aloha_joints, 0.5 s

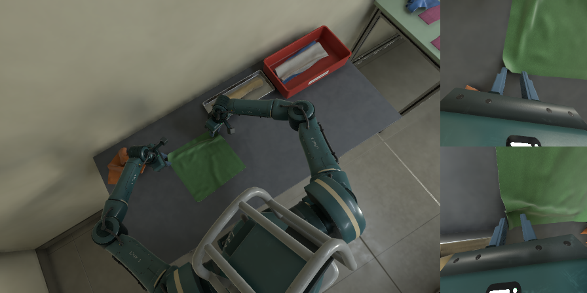R joints 76 25 -97 67 -83 63 -159, 552 -98 30, 0 29 -96, -30 91 27, 29. L joints 80 30 -103 68 -79 61 -56, 552 154 28, 0 -25 -97, -100 1 0, 29. Torso joints 463. Base. Camera 129 15 1133, 30 -8 -95, -51 -85 -9
[1.392, 0.529, -1.800, 1.193, -1.380, 1.069, -0.985, 0.26, 1.329, 0.433, -1.689, 1.163, -1.452, 1.095, -2.780, 0.26, 0.463, 0.000, 0.000, 0.000]

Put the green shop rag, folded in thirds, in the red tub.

[1.454, 0.556, -1.809, 1.268, -1.402, 1.118, -0.920, 0.30, 1.393, 0.465, -1.696, 1.247, -1.462, 1.146, -2.558, 0.30, 0.463, 0.000, 0.000, 0.000]
